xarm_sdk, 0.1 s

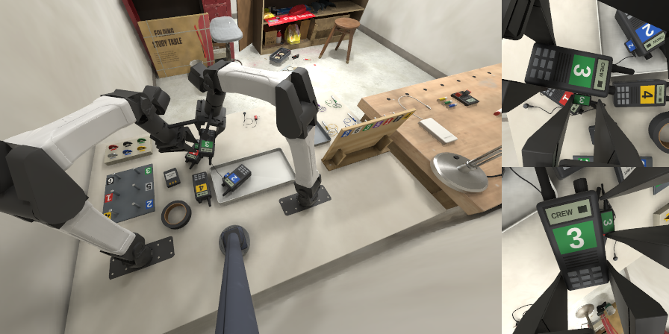R 394 -13 928, 23 30 -93, 24 91 35, 58. L 345 44 935, 9 -28 -96, -93 31 -18, 35. Camera -95 -22 1430, 49 -17 -85, -33 -94 0
right.set_servo_cartesian([393.8, -13.1, 928.0, 159.3, 7.8, 162.5])
right.set_gripper_position(660)
left.set_servo_cartesian([345.3, 43.9, 934.7, -169.2, -13.4, -110.7])
left.set_gripper_position(400)

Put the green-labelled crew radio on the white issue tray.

right.set_servo_cartesian([393.5, -13.7, 927.7, 159.5, 7.9, 162.6])
right.set_gripper_position(547)
left.set_servo_cartesian([345.7, 43.7, 935.0, -169.2, -13.4, -110.7])
left.set_gripper_position(522)
